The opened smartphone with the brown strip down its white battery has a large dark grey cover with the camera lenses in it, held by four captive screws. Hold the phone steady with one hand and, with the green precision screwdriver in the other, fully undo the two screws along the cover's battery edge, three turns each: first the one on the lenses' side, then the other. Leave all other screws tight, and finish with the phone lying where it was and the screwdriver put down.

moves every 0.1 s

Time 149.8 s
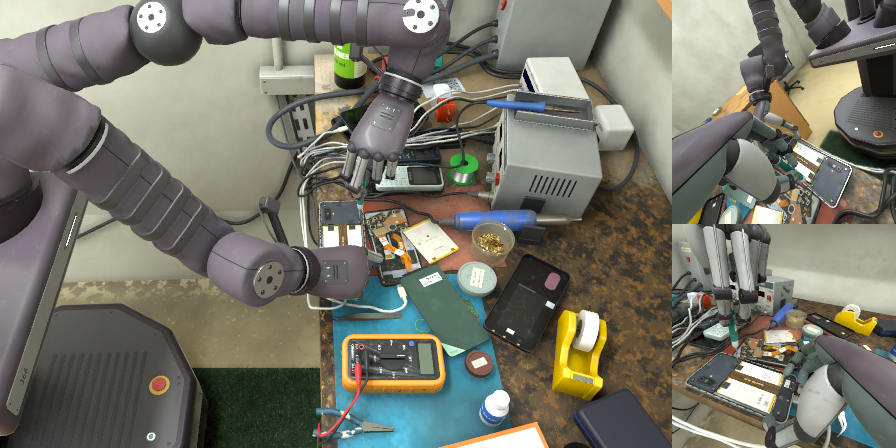C551 R504689379503587550600494504038t516505634i514582635m507535580r491532570l478532562e417575347 L512667404492599493546510588003t515467639i524451640m507446641r491471561l478467554e443614428

Ri501496499 L503505501
Rt498504499
hold
Rt498504499
Rt498503500
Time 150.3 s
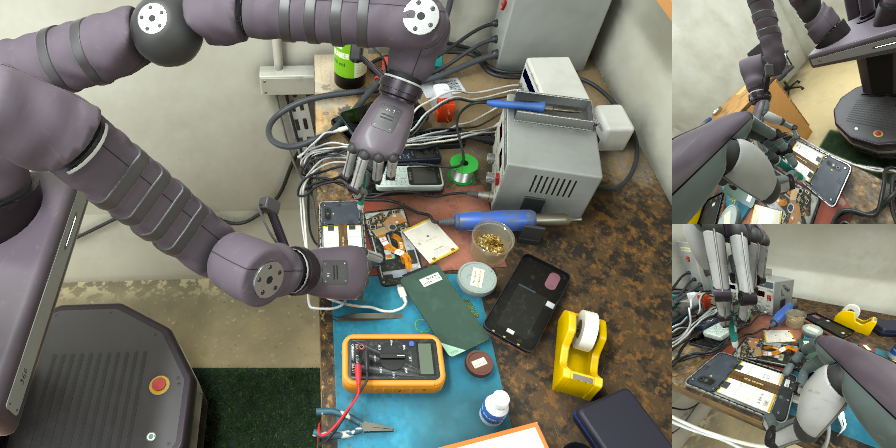C551 R504689379503587550600494504037t517506634i515582635m507535580r491532570l478532562e417575346 L512667404492599493546510588003t515467639i524451640m507446641r491471561l478467554e443615429

hold
Rt498503500
L502500500
L502498500
L502498499
hold
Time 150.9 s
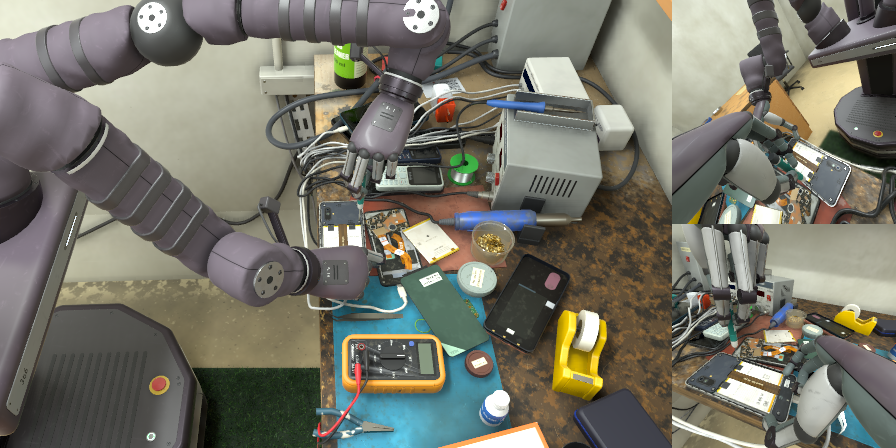C551 R504689379503587550600494504038t516506634i515581634m507535580r491532570l478532562e417575346 L512667404492599493546510588003t515467639i524451640m507446641r491471561l478467554e443614428

L502502499
L502503499
L502505500
L502504500
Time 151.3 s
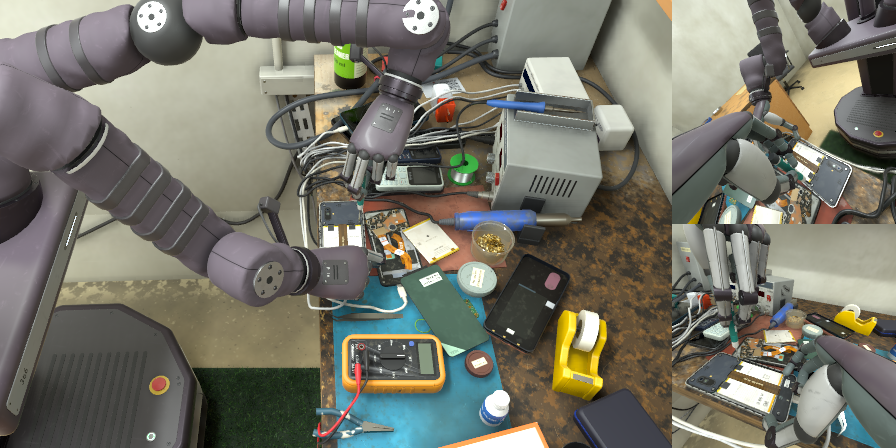C551 R504689379503587550600494504038t516506634i515581634m507535580r491532570l478532562e417575347 L512667404492599493546510588003t515467639i524451640m507446641r491471561l478467554e443614429

L502504500
Ri500495500
hold
hold
